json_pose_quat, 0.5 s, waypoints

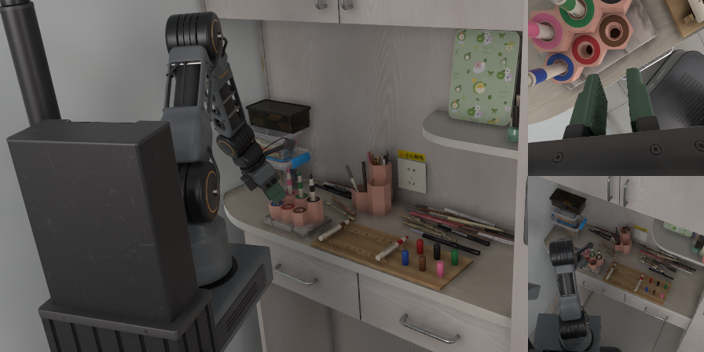R 499 12 113, 29 -34 -89, -71 -71 4, 23. Base. Camera -865 -592 776, 84 39 -38, 37 -92 -11
{"arm": {"position": [0.499, 0.012, 0.113], "rotation": [0.106, 0.901, -0.369, 0.203], "gripper": 0.023}, "base": [0.000, 0.000, 0.000]}

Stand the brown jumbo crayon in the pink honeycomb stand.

{"arm": {"position": [0.481, -0.061, 0.105], "rotation": [-0.002, 0.939, -0.336, -0.075]}}
